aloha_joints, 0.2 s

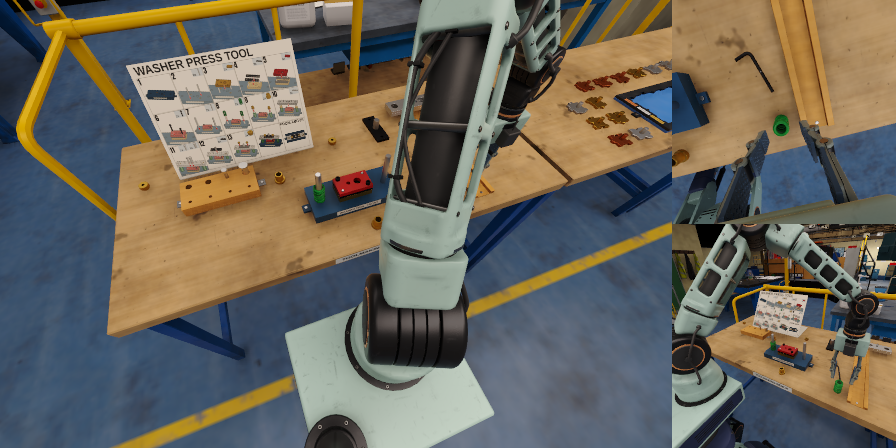R joints 23 35 -39 102 26 53 -73, 335 -387 91, 0 0 -100, 0 -100 0, 55. Torso joints 383. Base. Camera -15 111 624, 50 -18 -85, -34 -94 0
[0.395, 0.605, -0.673, 1.778, 0.462, 0.919, -1.269, 0.40, 0.383, 0.000, 0.000, 0.000]

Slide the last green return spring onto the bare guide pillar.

[0.394, 0.605, -0.671, 1.781, 0.464, 0.914, -1.269, 0.40, 0.383, 0.000, 0.000, 0.000]
